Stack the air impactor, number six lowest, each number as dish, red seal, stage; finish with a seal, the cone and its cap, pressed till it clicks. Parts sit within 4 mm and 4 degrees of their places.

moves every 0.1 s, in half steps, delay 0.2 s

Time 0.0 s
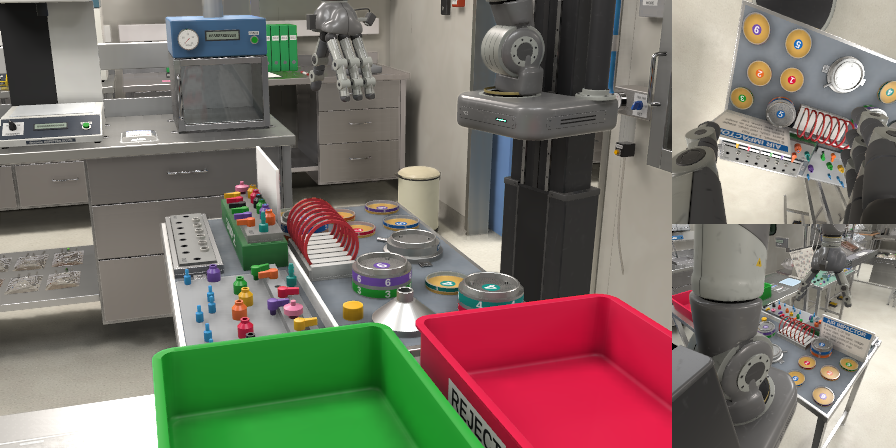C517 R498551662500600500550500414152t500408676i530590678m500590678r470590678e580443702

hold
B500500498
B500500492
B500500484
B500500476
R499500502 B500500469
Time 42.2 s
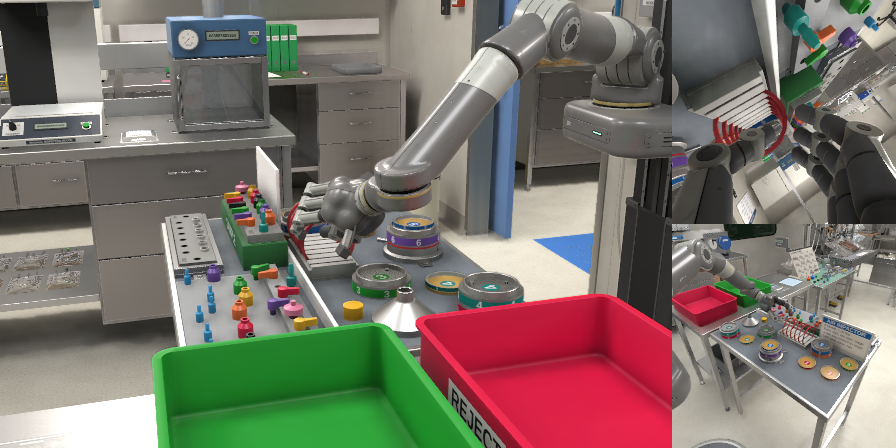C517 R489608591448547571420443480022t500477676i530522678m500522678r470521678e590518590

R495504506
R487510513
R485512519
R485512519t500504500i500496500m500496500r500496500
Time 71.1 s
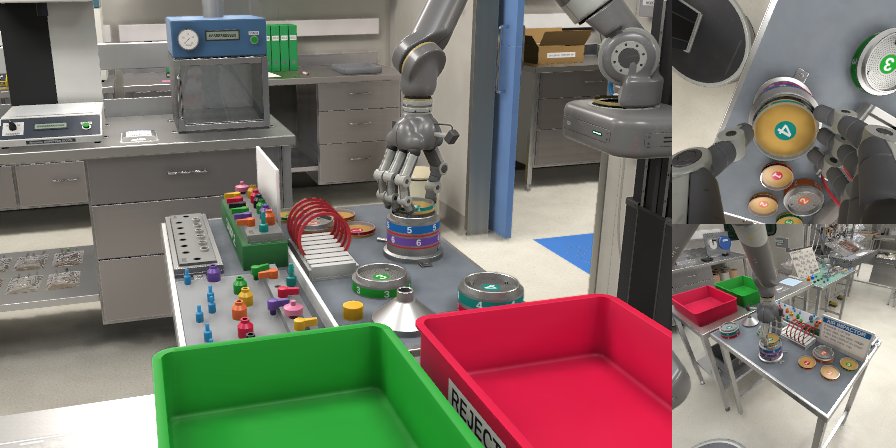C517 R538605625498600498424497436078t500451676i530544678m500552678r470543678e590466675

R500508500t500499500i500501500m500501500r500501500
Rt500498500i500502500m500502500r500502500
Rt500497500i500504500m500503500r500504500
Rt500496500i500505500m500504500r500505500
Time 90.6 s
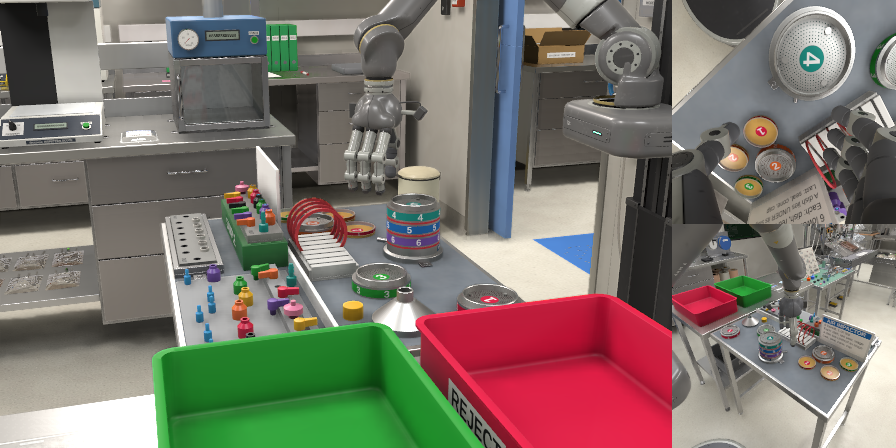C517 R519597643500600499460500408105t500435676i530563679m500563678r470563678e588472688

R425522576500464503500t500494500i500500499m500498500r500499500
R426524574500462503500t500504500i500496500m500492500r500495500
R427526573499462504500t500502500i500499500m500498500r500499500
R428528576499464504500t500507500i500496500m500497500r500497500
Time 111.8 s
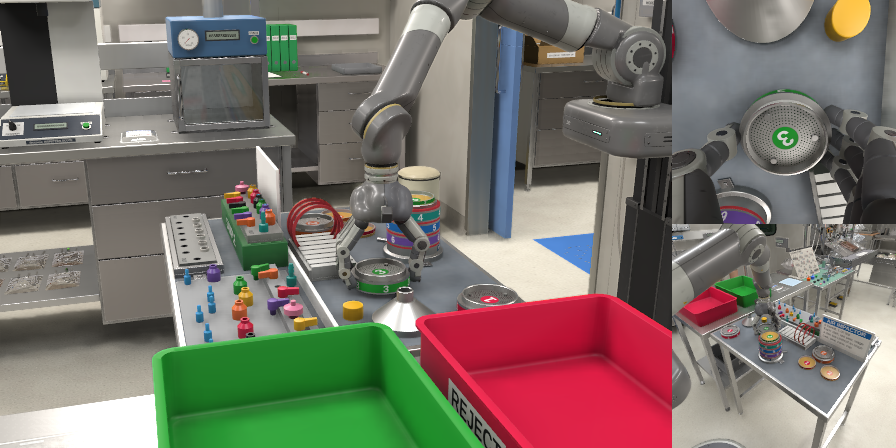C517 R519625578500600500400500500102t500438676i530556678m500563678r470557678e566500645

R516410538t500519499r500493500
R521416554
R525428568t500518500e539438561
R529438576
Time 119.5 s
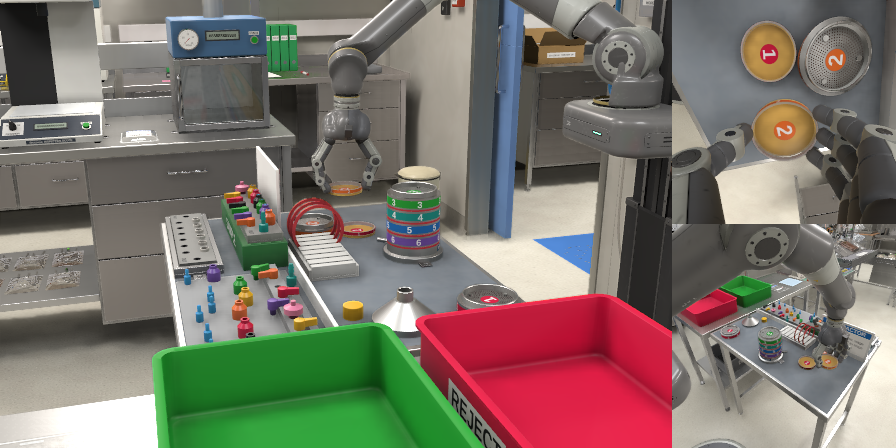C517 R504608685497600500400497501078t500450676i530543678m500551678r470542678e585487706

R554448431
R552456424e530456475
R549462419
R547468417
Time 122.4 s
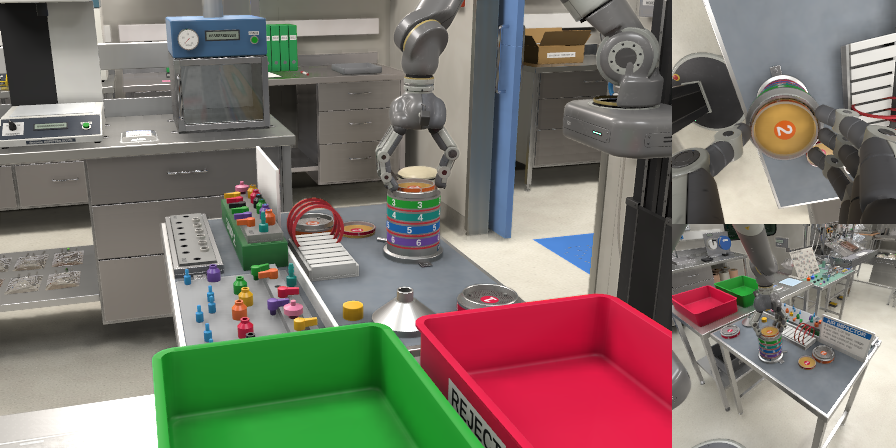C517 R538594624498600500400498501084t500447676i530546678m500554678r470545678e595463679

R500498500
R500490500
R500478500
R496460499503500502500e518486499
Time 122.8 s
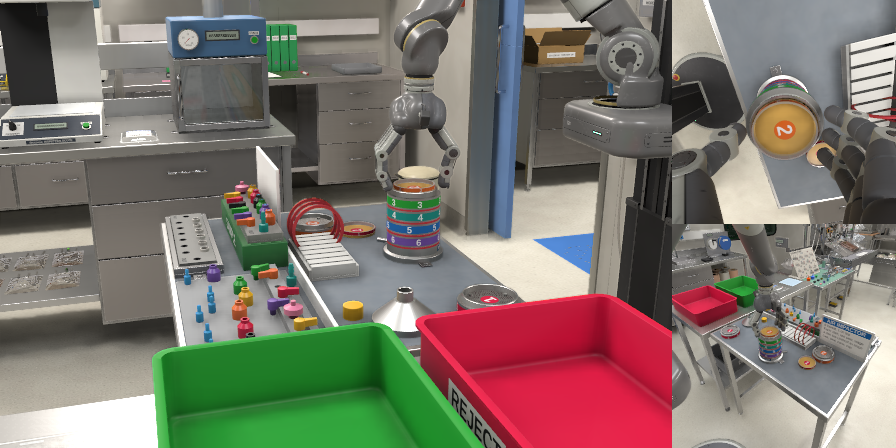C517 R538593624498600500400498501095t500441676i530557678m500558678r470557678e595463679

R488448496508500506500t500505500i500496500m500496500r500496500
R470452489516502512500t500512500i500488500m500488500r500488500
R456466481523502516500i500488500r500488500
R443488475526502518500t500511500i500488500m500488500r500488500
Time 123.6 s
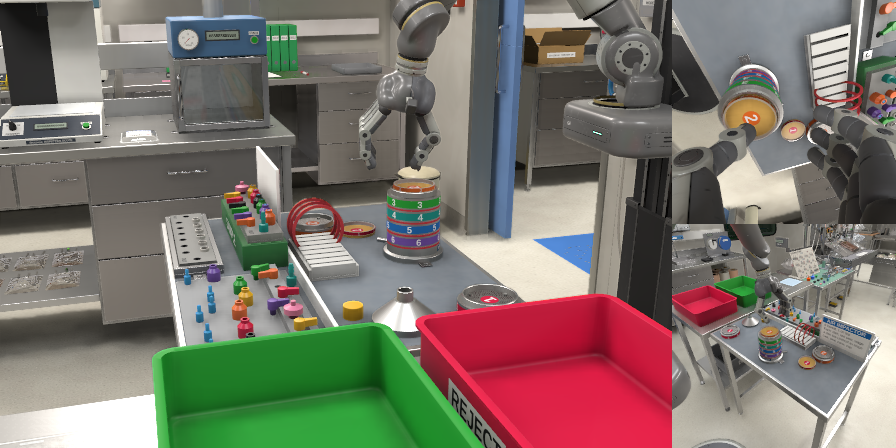C517 R525582620482596521402482500065t500454676i530542678m500543678r470542678e595460664

R437534476530500523500t500512500i500488500m500487500r500488500
R439538477530500523500t500512500i500495500m500494500r500495500
R440542479530502523500t500506500i500495500m500494500r500494500
R442544480530502523500t500502500i500499500m500499500r500499500
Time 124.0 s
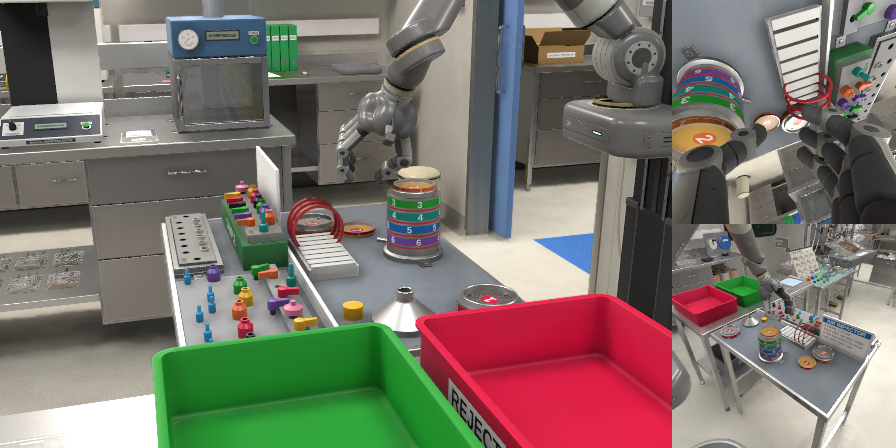C517 R511587615468585541406466496036t500468676i530527678m500527678r470527678e585470647

R442546483530500523500t500504498i500497499m500496499r500496499
R446548485530500523500t500502500i500498500m500498500r500498500
R446550488530500523500t500504499m500497499r500498499
R449548493525500520500t500506498i500497499m500497499r500497499
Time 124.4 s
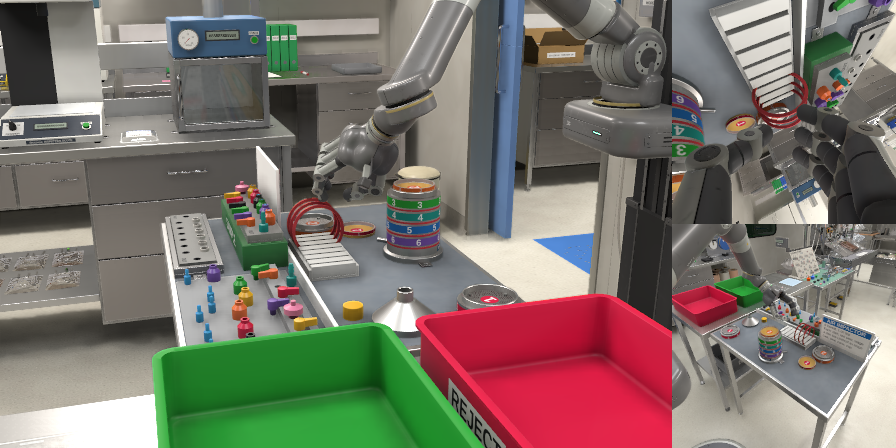C517 R498596611456568558412453489025t500474676i530523678m500523678r470523678e579486628

R454544500519500515500t500500501i500499500m500501500r500500501e483586456
R467532507513500510500t500498501m500501501r500501501
R481522511i500501501
R492510507
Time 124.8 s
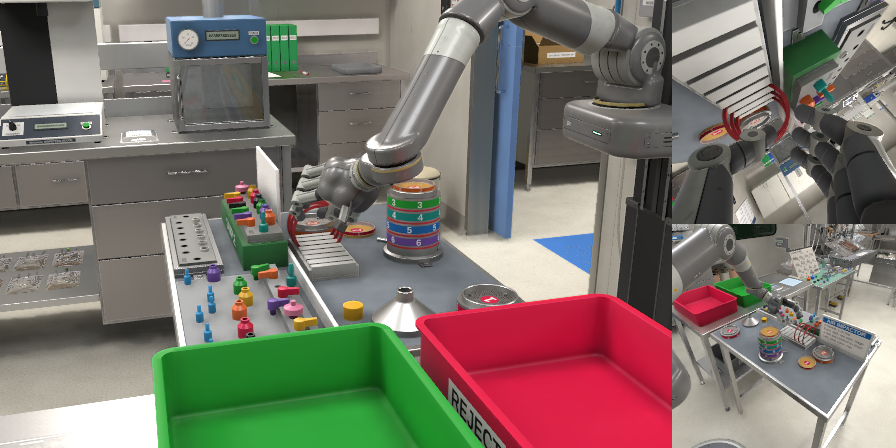C517 R487605609449550570419444481018t500479675i530521677m500520677r470520678e575506614

hold
R499500502
hold
R499500502
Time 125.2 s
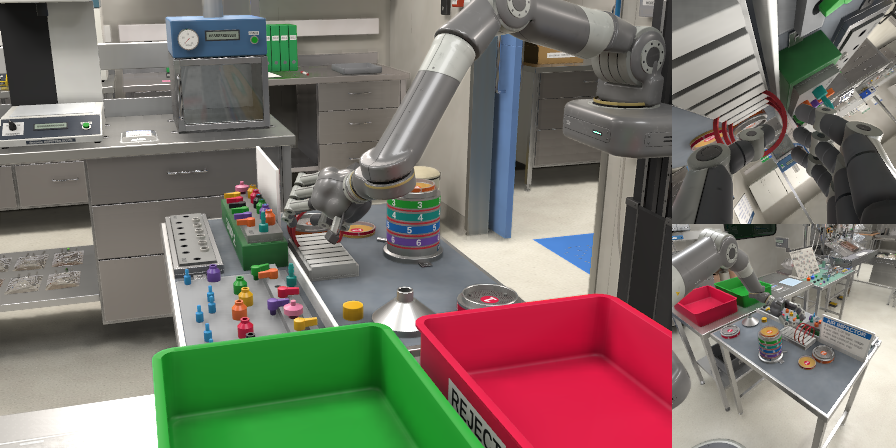C517 R484608610448547571421443479022t500476676i530522678m500521678r470521678e574510613

R495504506
R490510513
R485512519
R484512520t500504500i500495500m500495500r500495500
R486512517t500505500i500494500m500494500r500494500
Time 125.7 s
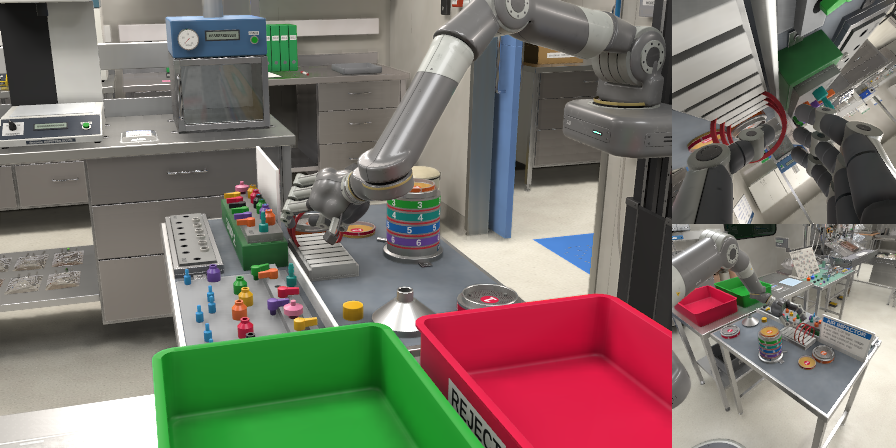C517 R483609612447547571421443479022t500476676i530522678m500521678r470521678e573511613

R492510514t500505500i500494500m500494500r500494500
R495506509t500505500i500494500m500494500r500494500
R496502505t500505500i500494500m500494500r500494500
Rt500505500i500495500m500494500r500494500
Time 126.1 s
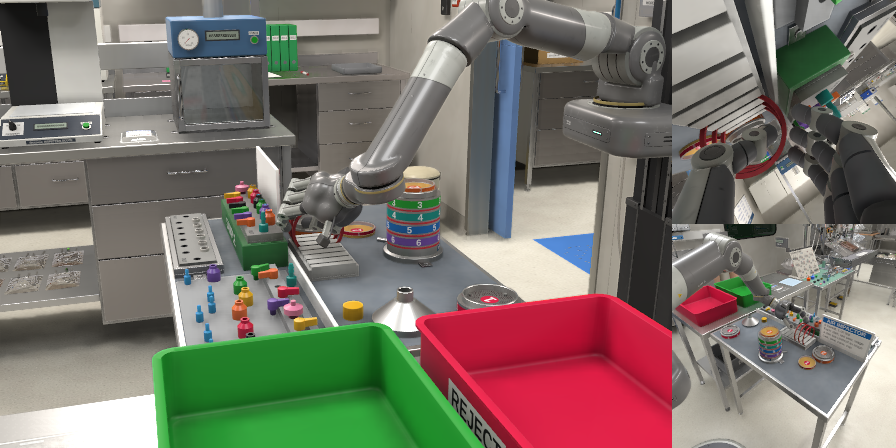C517 R480611615448547571421443479013t500480676i530516678m500516679r470516678e572513615

Rt500505500i500494500m500497499r500494499
Rt500502500m500499499
Rt500503498i500499499m500496498r500499499
Rt500506497i500499498m500494498r500498499
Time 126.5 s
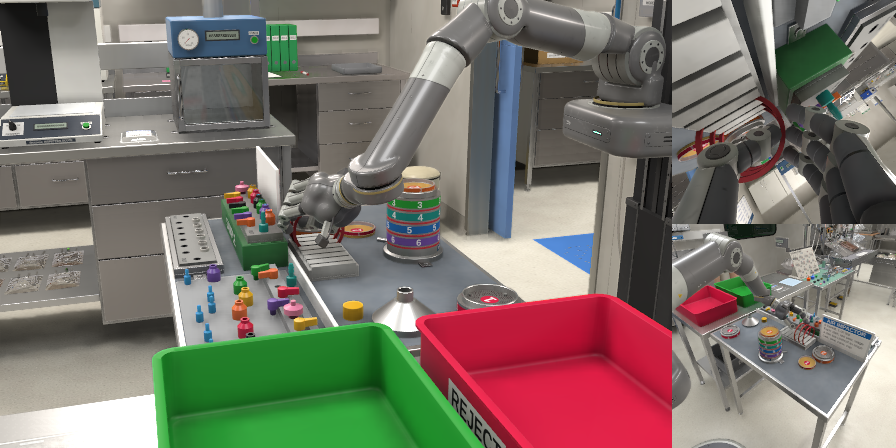C517 R479612616447547571421443479003t500485676i530510678m500511679r470509678e572513615

Rt500508496i500498498m500492497r500497498
R499498502
R499488502m500492497r500498499
R502474501i500499500
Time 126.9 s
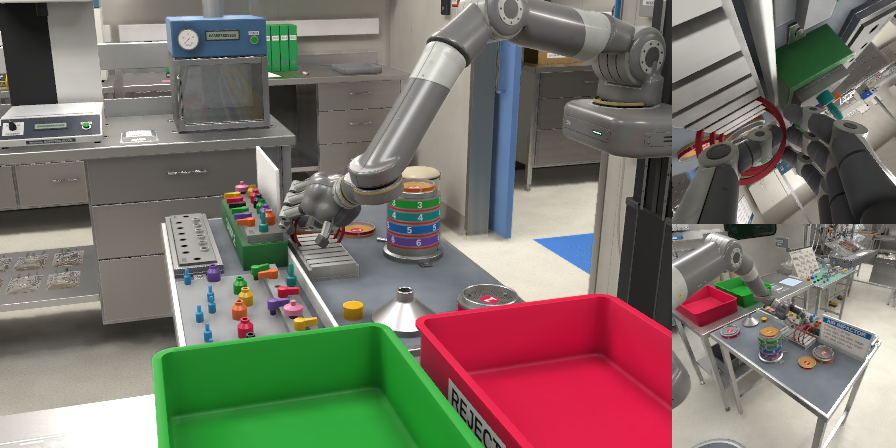C517 R479612616447547571421443479001t500487675i530507677m500512679r470506677e572513615

R503452500498498499500t500506498
R506436499494494495500m500491497
R511434499487488487500e512416550
R520444498481484482500
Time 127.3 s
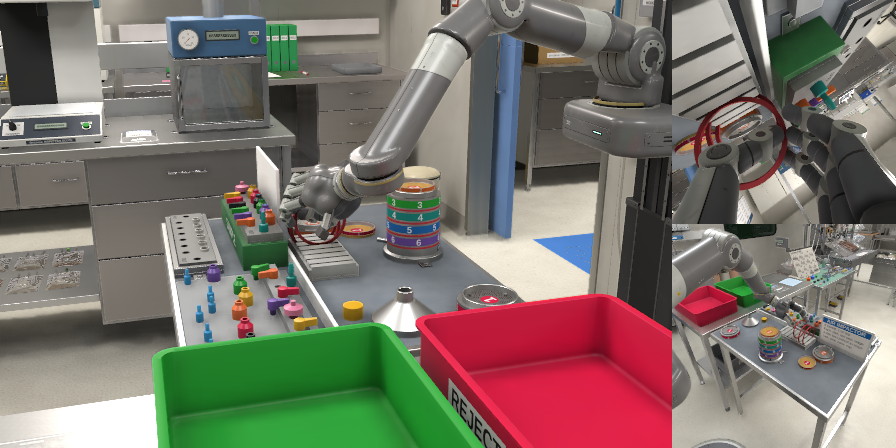C517 R479606616447548570421443479000t500488674i530506676m500512679r470505676e573508616

R524452499478482480500
R527458495477480477500
R528464497476478476500
R528466497475478477500
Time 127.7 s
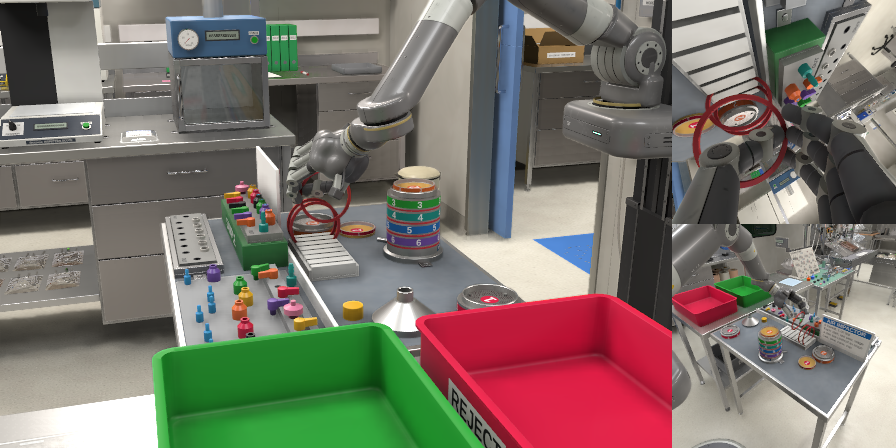C517 R483594615446562557417450476000t500488674i530506676m500512679r470505676e576489629

R530468498476480479500
R532470498477480477500
R534474499476480476500
R533476500476480476500
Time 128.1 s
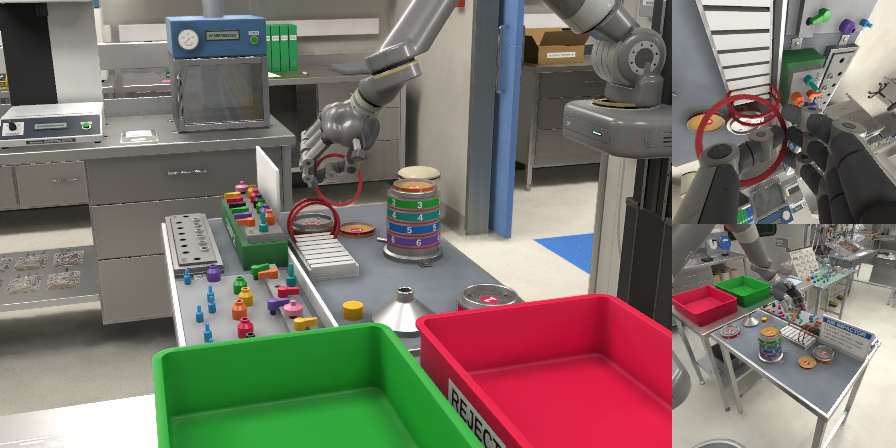C517 R490586614450579536414459470000t500488675i530506676m500512679r470505676e582475645

R534476502476480476500i500499500m500490496
R536478500475480477500e515486581
R537480501475478477500e511494583
R536482506476478476500e508504580
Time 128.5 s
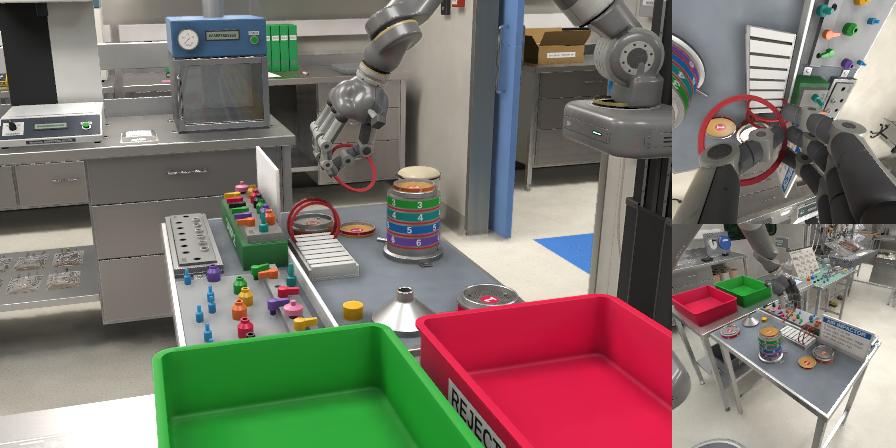C517 R498581613461591515413468462000t500488675i530505676m500512679r470505676e587467660

R535484504476480476500
R536486503476480476500
R539488505475478477500
R539490508475478477500
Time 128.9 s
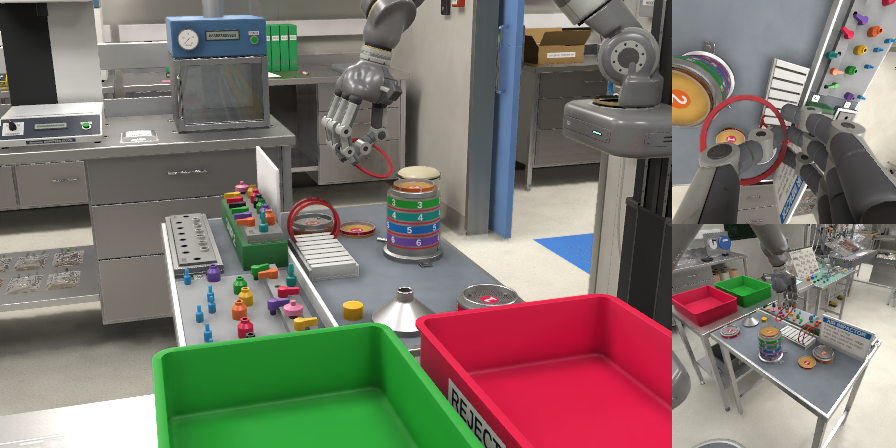C517 R506577613475597494415475453000t500488675i530505676m500512679r470505676e589467677

R539494508476480476500
R538498507476480476500
R537502508476478476500
R537508511476478476500
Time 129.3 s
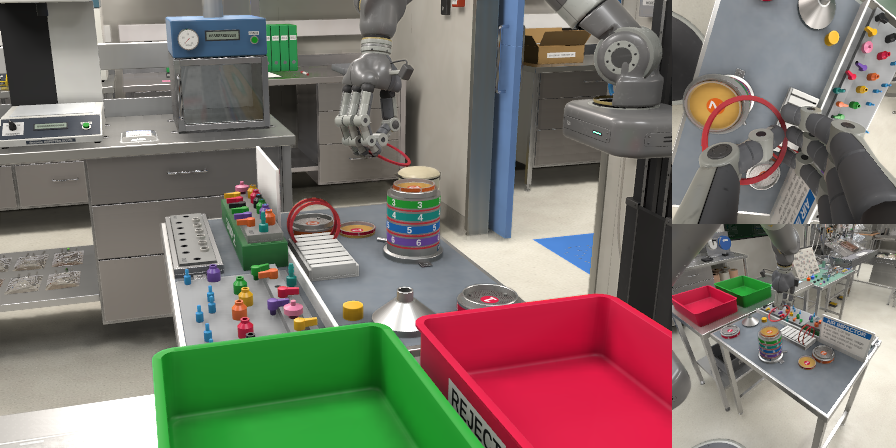C517 R516574614494596474420480444000t500488675i530505676m500512679r470505676e590472692

R537516511476480476500t500505498m500489495r500499500e478568557
R533524510476480476500e476574550
R525536510478482480500
R518542506482486484500
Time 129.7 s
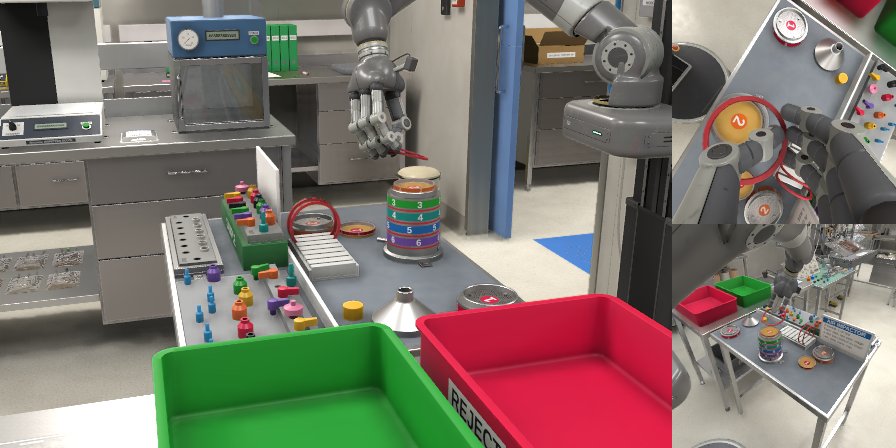C517 R524576616515590459426483435000t500488675i530505676m500512679r470504676e586483704

R512538504490490490500
R504528501497496495500
R503516500
R500506500500500500500
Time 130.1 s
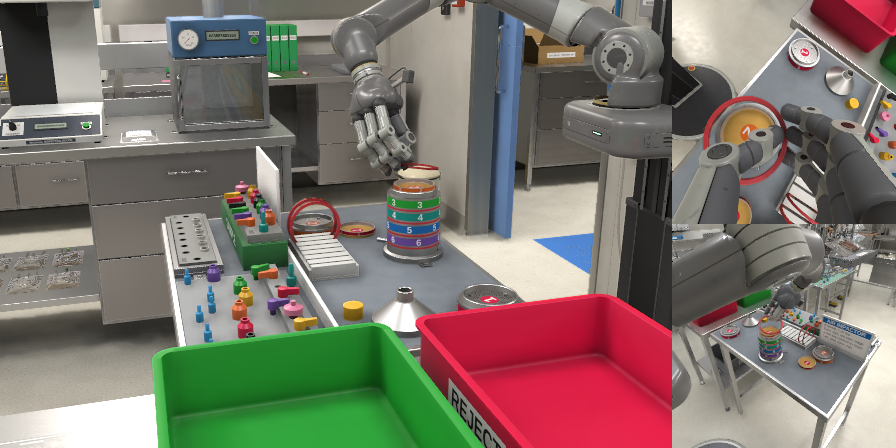C517 R529583618531581450432482429000t500488675i530505676m500512679r470504676e582496710

hold
hold
R507506495505502507500
R513512490509504512500
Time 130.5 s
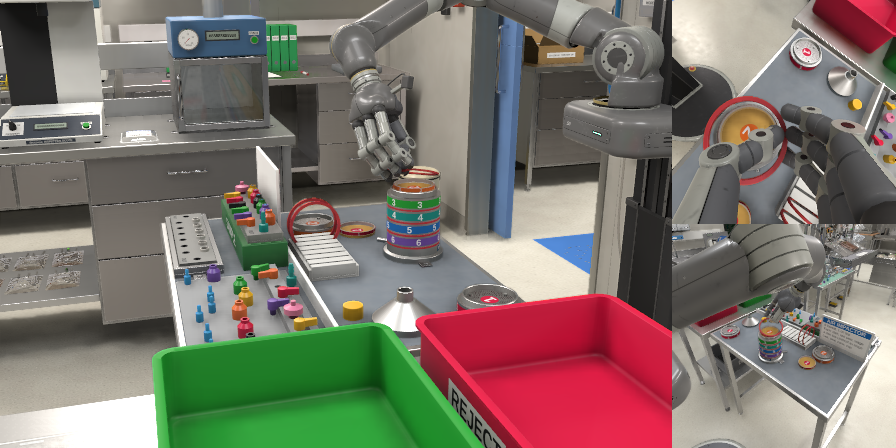C517 R529585618531581450432483429000t500488675i530505676m500512679r470504676e581497710

R512516491507504511500
R505518497
R499516502
R500512500t500503499m500491497
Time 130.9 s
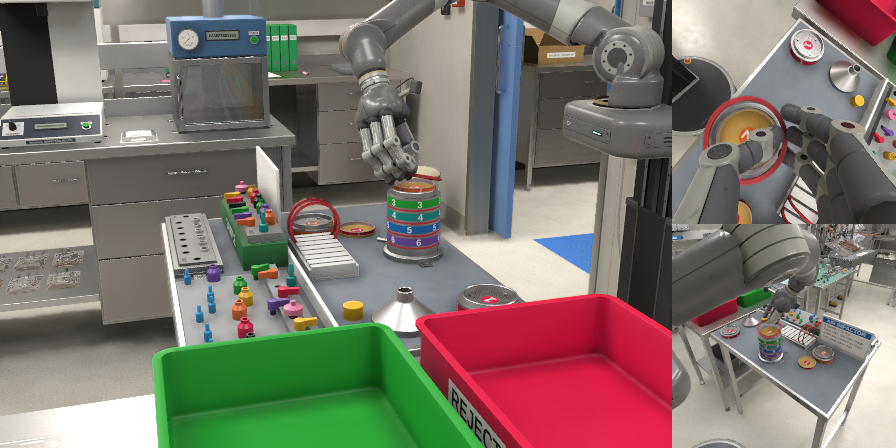C517 R531588616525584453432481430000t500488675i530505676m500512679r470504676e582494709

R500508497t500501500m500497499
R498504496t500499500i500501500m500501500r500501500
Rt500498500i500503500m500502500r500503500
Rt500497499i500504500m500503499r500504500
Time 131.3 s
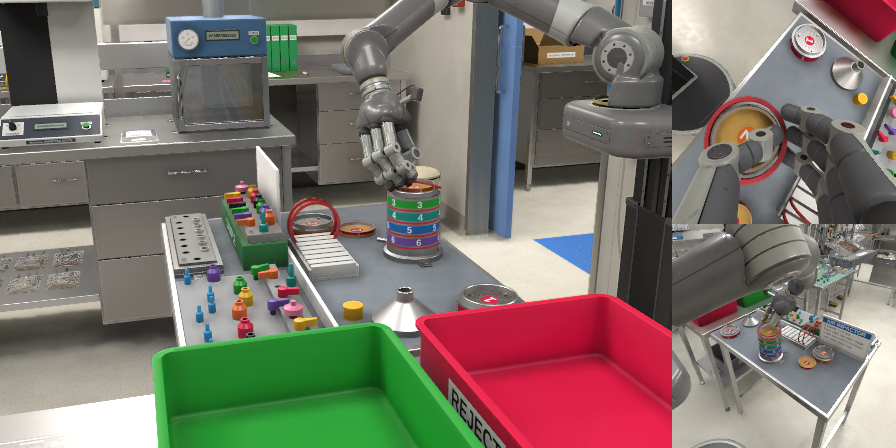C517 R531591616525585453431481430001t500488675i530505676m500512679r470504676e582495709

Rt500496499i500505500m500504499r500505500
Rt500490500i500513501m500508499r500513501
Rt500492501m500507500r500513502
Ri500510501
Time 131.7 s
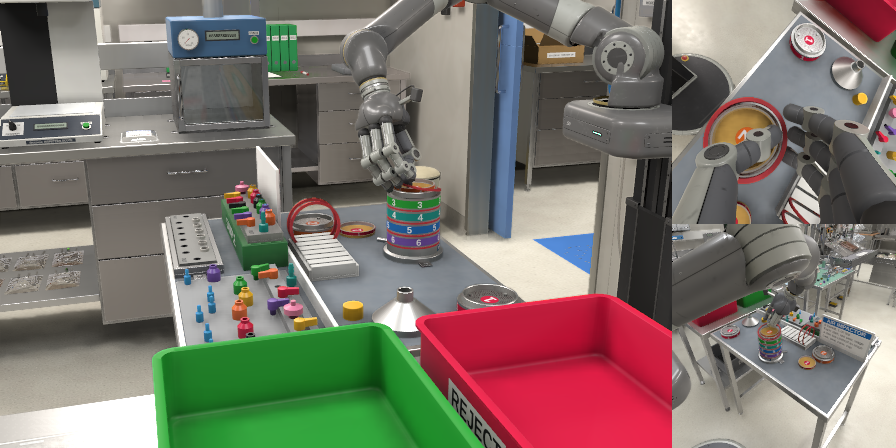C517 R530591616525585453431481430007t500485674i530508676m500515678r470507676e581495709

Ri500505501r500505501
R500498500
R500490500
R500480500
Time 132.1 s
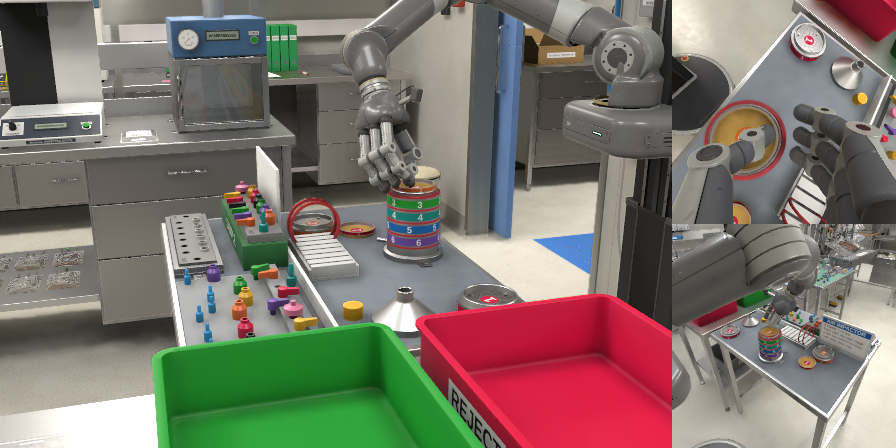C517 R530591616525585453431481430021t500478675i530520677m500522678r470520678e581495709

R497474508
R491474518
R479484542502500501500
R468498564503498502500t500495501i500505501m500504500r500505501e506508518
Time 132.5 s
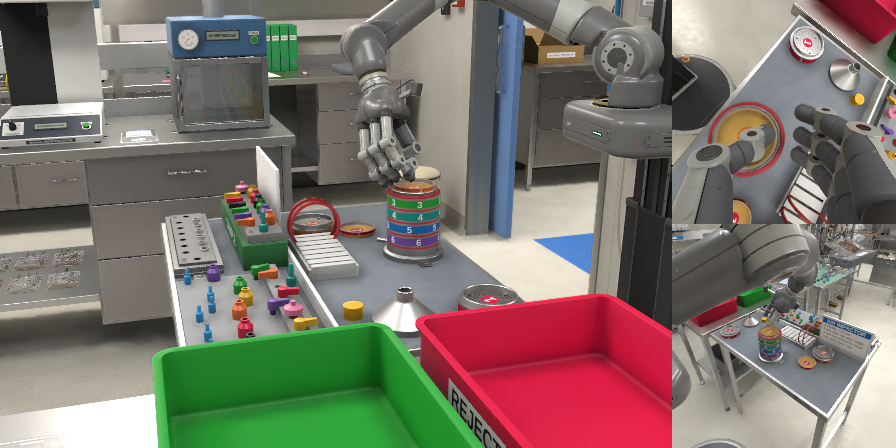C517 R530587616525585453431481430021t500477675i530521678m500522678r470521678e583493709

R457512581508490506500t500486501i500513501m500513500r500514501
R450522586514484511500t500479500i500520500m500520500r500520500
R446528585519482515500t500474500i500525500m500525500r500522500
R444530584522480517500t500472500i500525500m500525500r500525500
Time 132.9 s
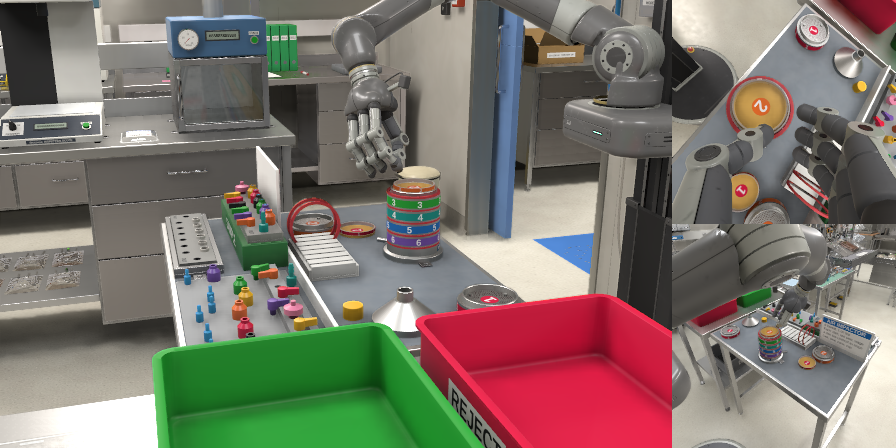C517 R523586629524587456434481427030t500473676i530526679m500526678r470526678e584494712

R441536581524478519500t500471500i500528500m500527500r500529500e485508483
R439542577522478517500t500477499i500522499m500522499r500524499
R434548570522478517500t500485499
R431552562522478520500
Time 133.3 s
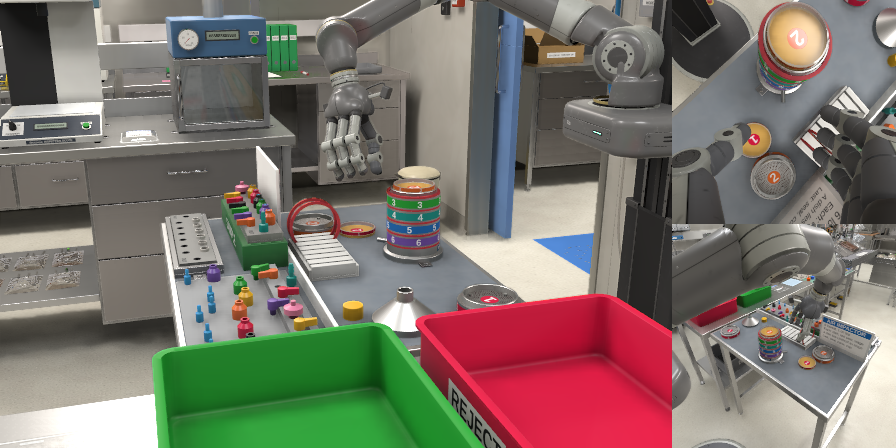C517 R511593648518594472448485416092t500442677i530557679m500557679r470556679e581495709

R429560548522478520500m500502500r500502500
R427564534521480519500
R436566511518484516500t500499500
R451560492516488512500
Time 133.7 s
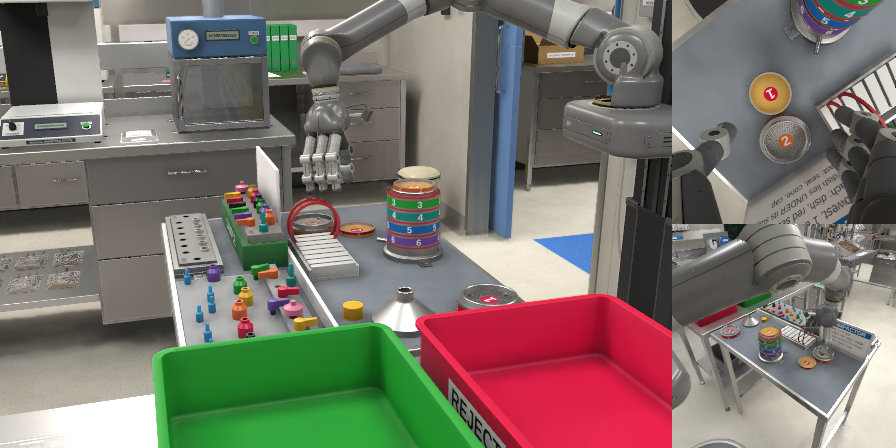C517 R495605662509599489464493407119t500428676i530570678m500570678r470570678e575501703

R471546488509492507500e477532477
R487530490503496505500
R495514496
R500504497
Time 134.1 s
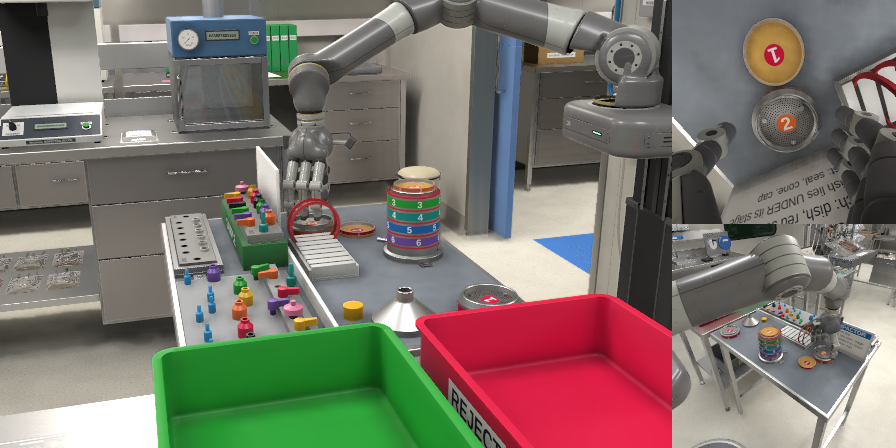C517 R484617663502600500473500404120t500428676i530570678m500571678r470571678e568509696

R500500497
hold
R500502500
R500510500
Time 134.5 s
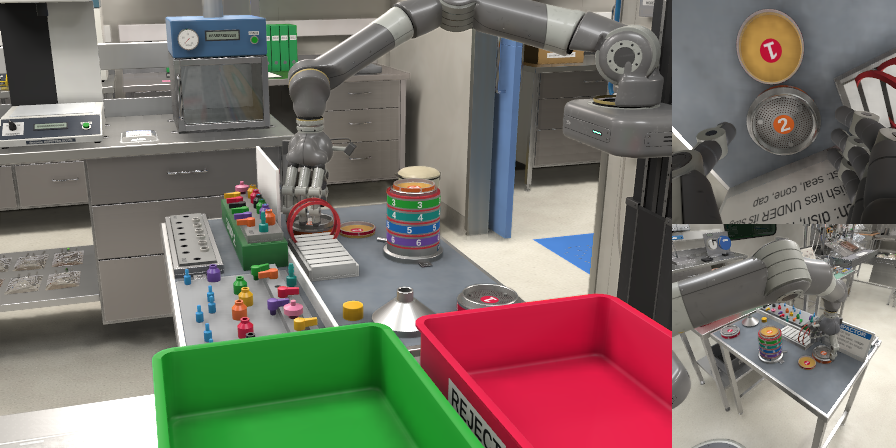C517 R484619662500600500474500403120t500427676i530570678m500571678r470571678e568510696

R500520500
R500528500
R500532500t500505500i500495500m500496500r500496500
R500528500t500513500i500488500m500488500r500488500
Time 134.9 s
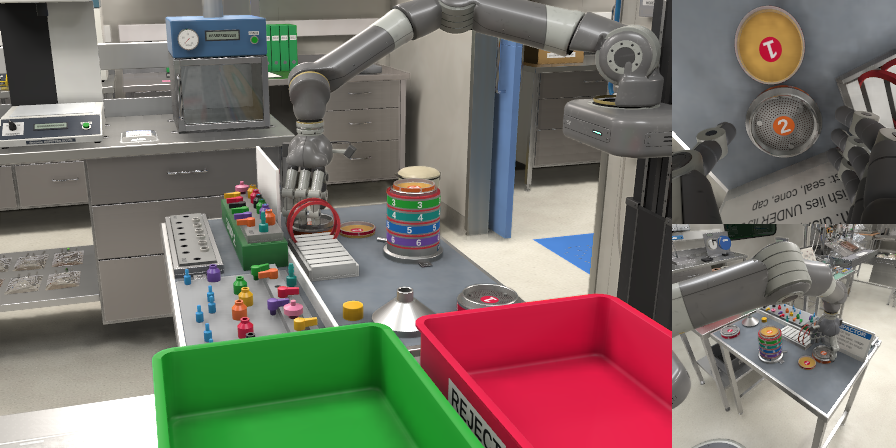C517 R484622662500600500474500403120t500427676i530570678m500571678r470571678e567512696

R500520500t500512500i500488500m500488500r500488500
R500514500i500495500m500489500r500489500
R500510500t500494500i500495500m500501500r500495500
Rt500499501i500497500m500496501r500499500
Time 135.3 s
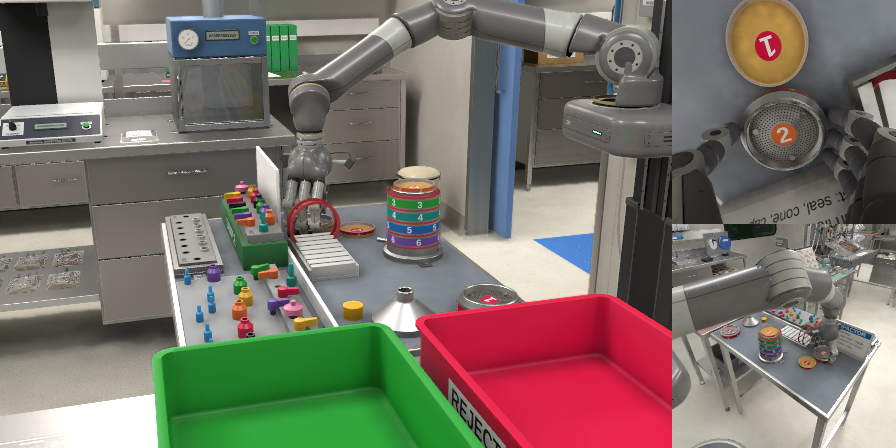C517 R484627662500600500474500403105t500435676i530560678m500563678r470561678e566515695

Rt500511501i500493500m500492501r500495500
Rt500523500i500489500m500486500r500490500
Rt500525500i500489500m500485500r500489500
R500500500t500527498i500485499m500479499r500486499
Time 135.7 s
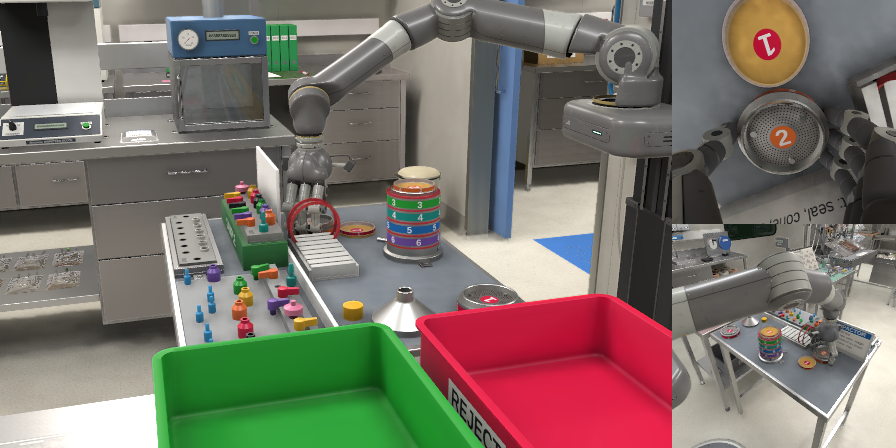C517 R484629662500600500474500403106t500433676i530556678m500563678r470556678e566516695

Rt500526498m500480499r500487499
R500498500t500523499i500487499m500482499r500489499
R500490500t500521500i500489500m500483500r500491500
R500478500t500518500i500491500m500486500r500493500
R503464502t500517500
R507454508t500515500i500492500r500494500e513474513
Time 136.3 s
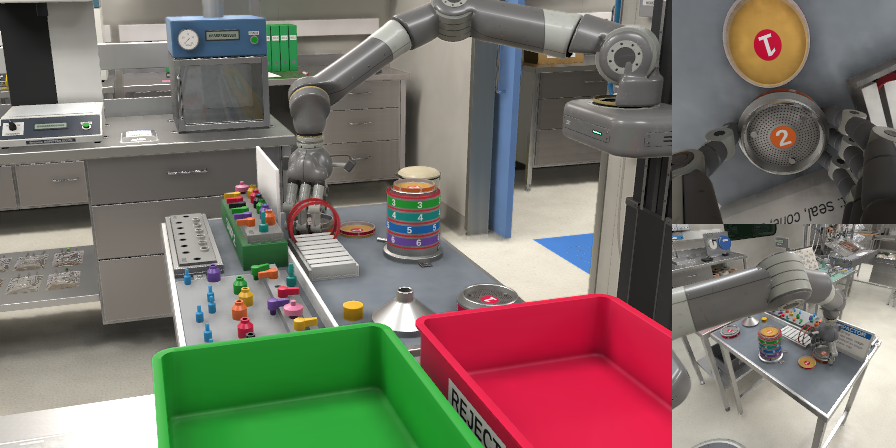C517 R484628662500600500474500403104t500435676i530554678m500562678r470553678e566515695

R517440521m500487500
R532432530t500515500i500493500
R547422524t500514501r500495500
R562420508m500488500
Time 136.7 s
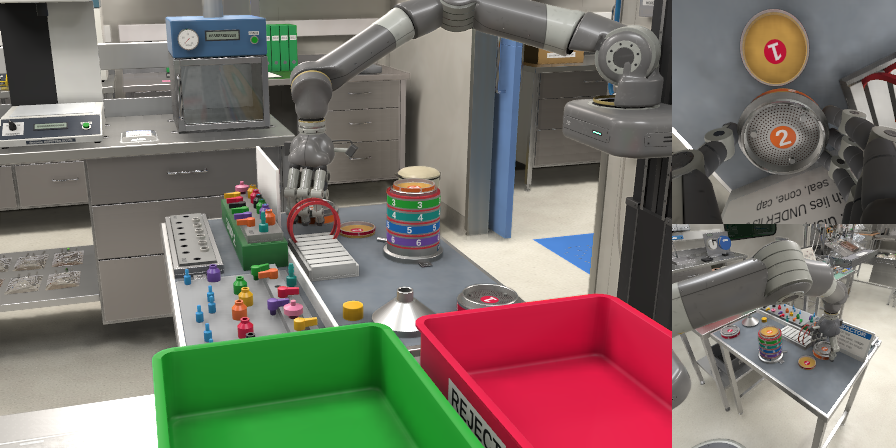C517 R485619664500600500474500403104t500434676i530554678m500562678r470553678e569509698

R570424486e552426521
R574432467e550432511
R574438451e544436499
R573444440e540442491
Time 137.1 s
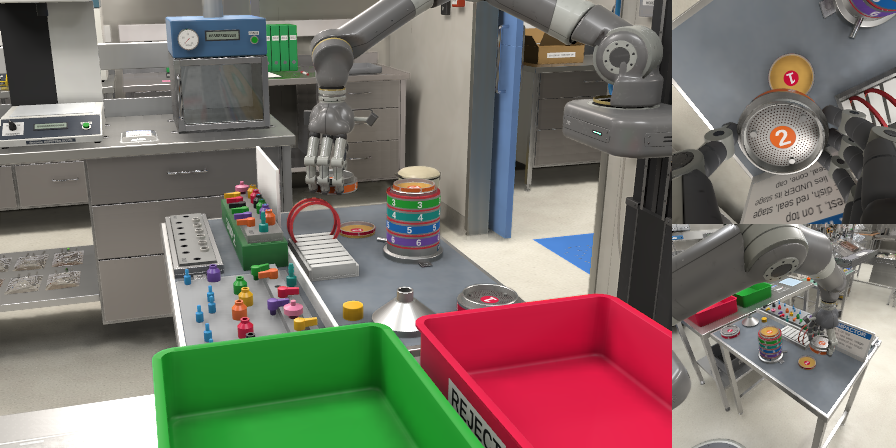C517 R498602667499600500474500403104t500434676i530554678m500562678r470553678e580492704

R572452432e532448485
R570458428e529454479
R566464422e523460475
R564472418e517466472
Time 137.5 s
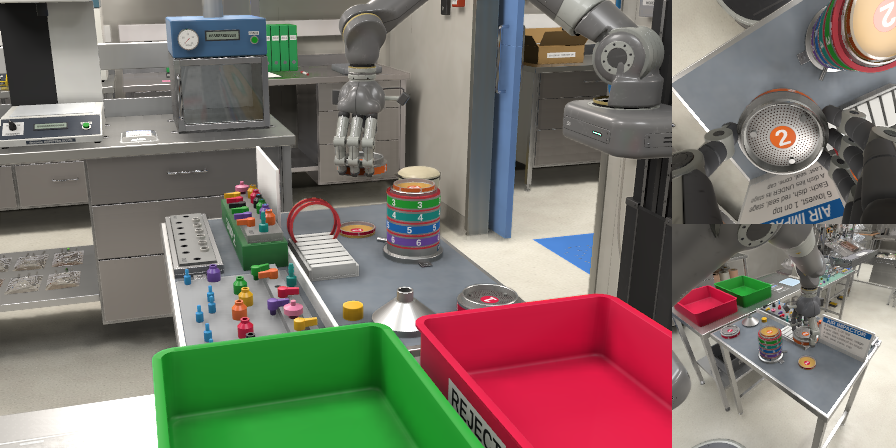C517 R514590655499600500474500403104t500434676i530554678m500562678r470553678e590479703

R562478414e509470469
R560488415e503478467
R551502426e495490471
R539512441e489498476
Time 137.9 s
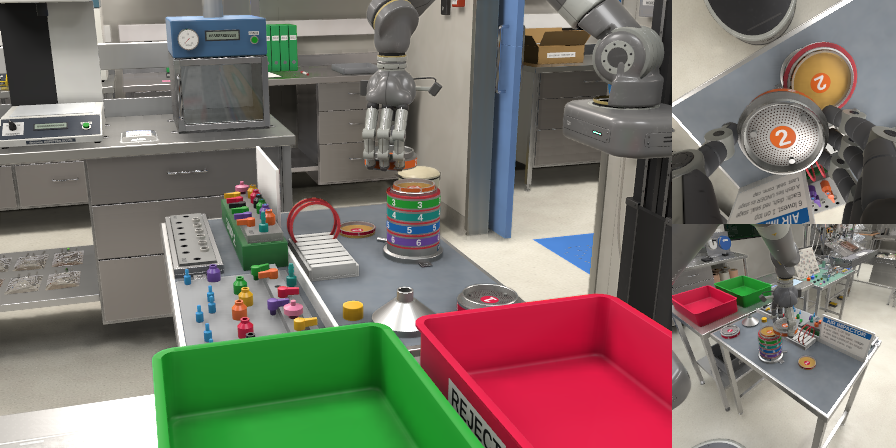C517 R528584638499600500474500403104t500434676i530554678m500562678r470553678e594470697

R523518465e487504484
R510520485e488508496
R504512495
hold
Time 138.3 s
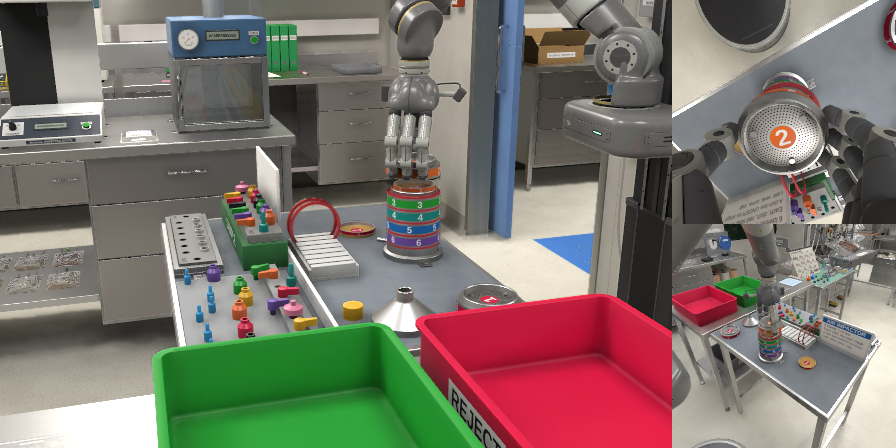C517 R537586625500600501474500404104t500434676i530554678m500562678r470553678e592469692

hold
R500508500
R498518499
R498522499
